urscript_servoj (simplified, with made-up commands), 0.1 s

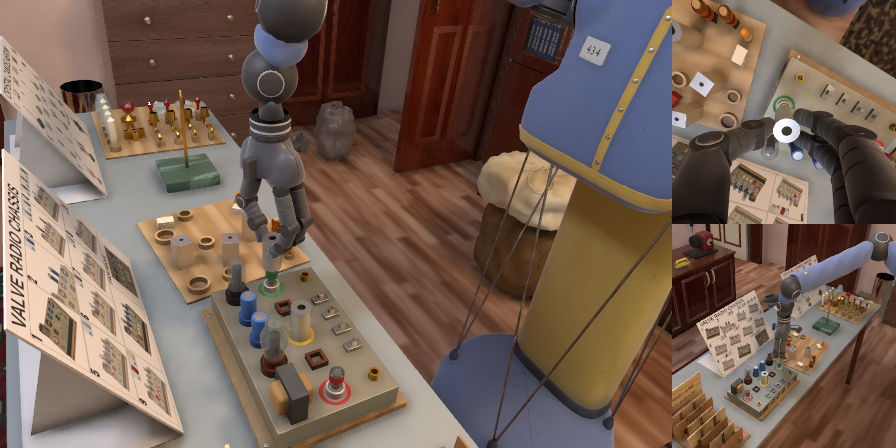R joints 108 19 -116 90 -68 17 48, 830 -34 158, -1 3 -100, -39 92 3, 20, tips 0 -21 176, 15 20 178, -15 22 178. Torso joints 691. Base. Camera 1089 616 651, -42 -72 -55, -89 46 8
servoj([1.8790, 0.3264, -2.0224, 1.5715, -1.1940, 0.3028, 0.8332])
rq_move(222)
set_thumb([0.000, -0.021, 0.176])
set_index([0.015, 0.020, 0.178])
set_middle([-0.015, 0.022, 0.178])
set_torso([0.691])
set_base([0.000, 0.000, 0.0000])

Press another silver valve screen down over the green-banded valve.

servoj([1.8586, 0.3259, -2.0267, 1.5660, -1.1831, 0.2871, 0.8302])
rq_move(246)
set_thumb([0.000, 0.000, 0.167])
set_index([0.015, 0.004, 0.171])
set_middle([-0.015, 0.003, 0.171])
set_base([0.000, 0.000, -0.0001])
